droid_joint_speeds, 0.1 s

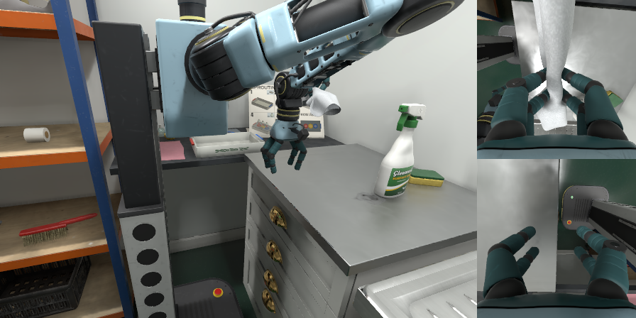R joints 119 32 -124 139 -86 61 97, 283 -95 985, 0 0 -100, -100 -4 0, 59, tips 19 -38 131, 19 37 131, -19 37 131, -19 -37 131. L joints 117 22 -99 91 114 -95 -109, 450 54 1166, -1 7 -100, 100 6 0, 3, tips 19 8 130, 19 -11 131, -19 -10 131, -19 7 131. Torso joints 762. Base. Camera -34 -646 1254, 29 88 -38, 95 -30 3

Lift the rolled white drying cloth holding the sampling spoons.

[0.01, 0.01, 0.00, 0.02, -0.01, 0.00, 0.02, 0.46, 0.000, 0.000, 0.000, 0.000, 0.000, 0.000, 0.000, 0.000, 0.000, 0.000, 0.000, 0.000, 0.01, 0.00, 0.00, 0.02, 0.00, 0.00, 0.02, 1.00, 0.000, 0.000, 0.000, 0.000, 0.000, 0.000, 0.000, 0.000, 0.000, 0.000, 0.000, 0.000, 0.000, -0.016, -0.005, 0.00]
